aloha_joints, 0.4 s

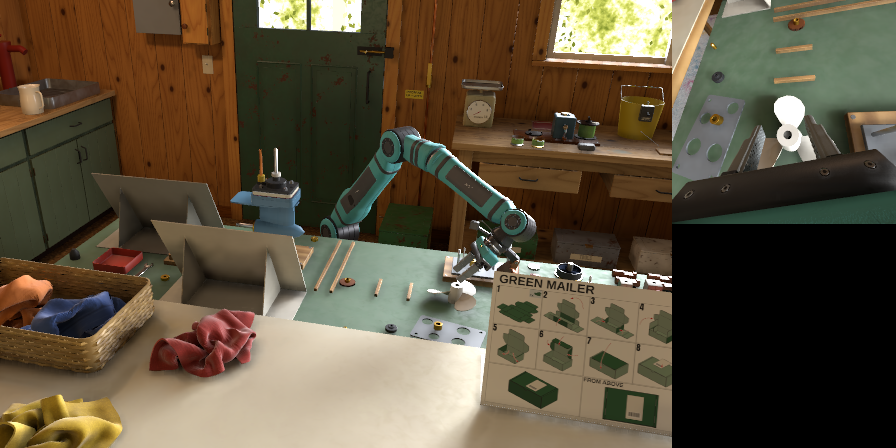R joints -47 33 73 -34 101 -52, 703 515 97, 13 -67 -73, -98 -19 0, 56. Base. Camera 2324 491 967, -89 -20 -41, -23 97 2
[-0.826, 0.569, 1.268, -0.597, 1.763, -0.911, 0.51, 0.000, 0.000, 0.000]

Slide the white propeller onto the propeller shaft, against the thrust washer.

[-0.825, 0.578, 1.284, -0.591, 1.747, -0.891, 0.51, 0.000, 0.000, 0.000]
